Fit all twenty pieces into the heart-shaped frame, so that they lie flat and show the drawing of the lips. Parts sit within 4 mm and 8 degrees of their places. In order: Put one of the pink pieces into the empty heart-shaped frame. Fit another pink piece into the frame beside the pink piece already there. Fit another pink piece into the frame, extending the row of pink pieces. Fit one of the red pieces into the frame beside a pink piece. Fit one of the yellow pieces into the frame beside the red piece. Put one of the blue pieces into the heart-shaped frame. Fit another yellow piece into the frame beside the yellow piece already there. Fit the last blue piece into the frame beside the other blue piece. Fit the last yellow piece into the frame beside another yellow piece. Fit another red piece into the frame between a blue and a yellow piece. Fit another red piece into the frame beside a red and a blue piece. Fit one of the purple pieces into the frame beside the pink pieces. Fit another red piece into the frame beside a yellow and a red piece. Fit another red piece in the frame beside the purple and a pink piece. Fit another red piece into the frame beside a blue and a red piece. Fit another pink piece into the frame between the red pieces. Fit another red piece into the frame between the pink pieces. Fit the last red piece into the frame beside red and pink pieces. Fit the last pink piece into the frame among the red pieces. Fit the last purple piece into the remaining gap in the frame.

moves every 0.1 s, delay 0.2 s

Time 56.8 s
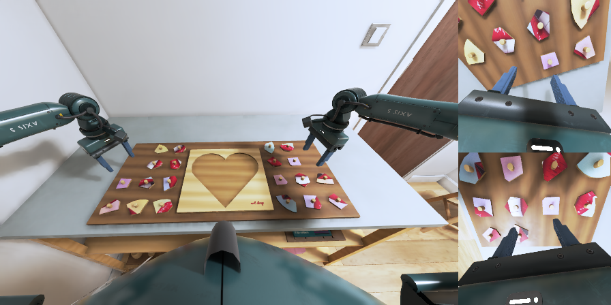C544 R574600349492600498482500598068e617532287 L402601342500600500448500415065e375536274

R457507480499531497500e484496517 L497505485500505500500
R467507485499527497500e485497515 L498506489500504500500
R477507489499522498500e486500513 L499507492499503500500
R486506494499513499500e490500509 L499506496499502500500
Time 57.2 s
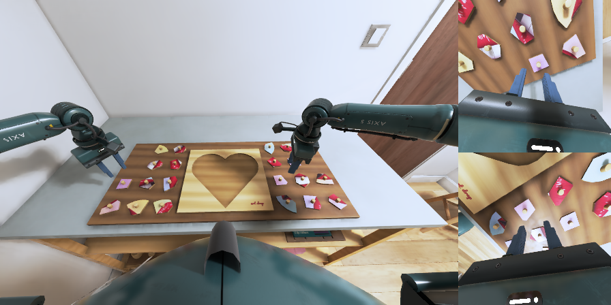C544 R553604339498600500527500596032e612531293 L401604335500600500441500419029e372536268

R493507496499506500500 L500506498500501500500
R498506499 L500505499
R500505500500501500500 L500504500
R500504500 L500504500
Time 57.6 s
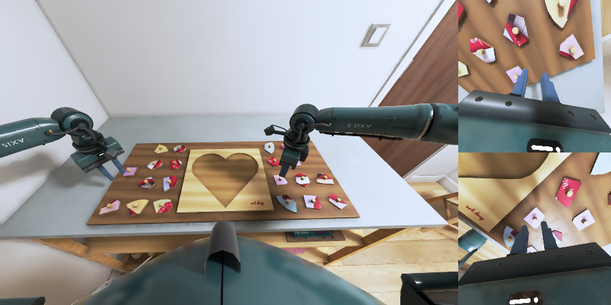C544 R548606337500600499543501590027e608531296 L401606333500600499439499421027e371537266

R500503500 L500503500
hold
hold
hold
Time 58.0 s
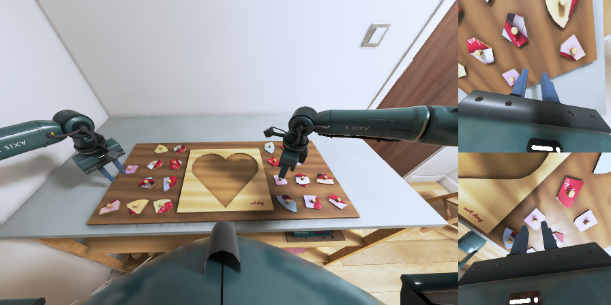C544 R548608337500600499543500590027e607531297 L401608333500600499439499421027e371538266

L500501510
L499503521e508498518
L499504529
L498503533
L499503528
